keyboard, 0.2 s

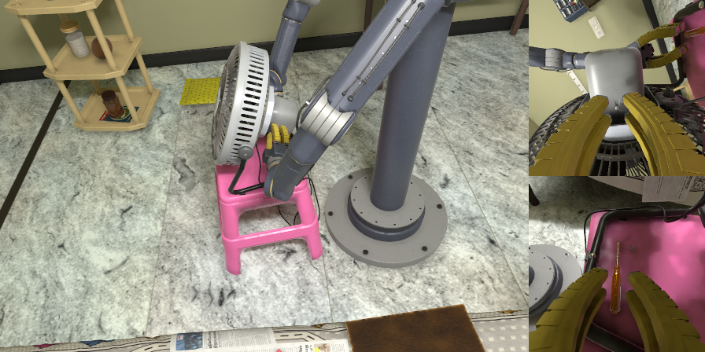R -41 1101 1169, 6 64 -76, -100 0 -8, 27. L -50 925 1023, -3 0 100, -37 93 -1, 19. Camera 1589, -7 74 66, 100 10 0

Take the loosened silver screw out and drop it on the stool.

R> d18 r31 w18 x1 L> x1
